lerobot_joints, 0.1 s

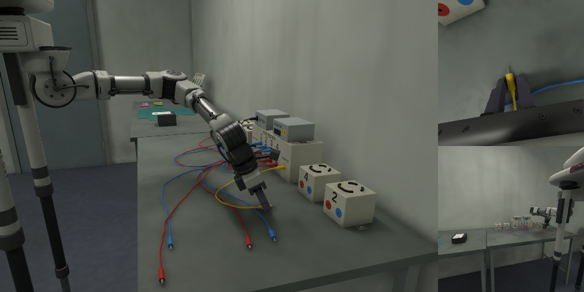R joints -21 89 107 98 -61 -66 -78, 790 -243 835, 42 -7 -90, -16 -99 0, 20. Torso joints 680. Base. Camera 471 -944 1239, 25 93 -29, 97 -26 -1
{"j1.pos": -21.3, "j2.pos": 89.2, "j3.pos": 107.4, "j4.pos": 98.3, "j5.pos": -60.5, "j6.pos": -65.5, "j7.pos": -77.8, "grip.pos": 18, "t1.pos": 679.6, "forward.pos": 0.0, "left.pos": 0.0, "turn_left.pos": 0.0}

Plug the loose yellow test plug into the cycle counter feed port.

{"j1.pos": -21.2, "j2.pos": 89.1, "j3.pos": 107.4, "j4.pos": 97.8, "j5.pos": -61.1, "j6.pos": -65.6, "j7.pos": -77.3, "grip.pos": 0, "t1.pos": 679.3, "forward.pos": 0.2, "left.pos": 0.0, "turn_left.pos": 0.0}
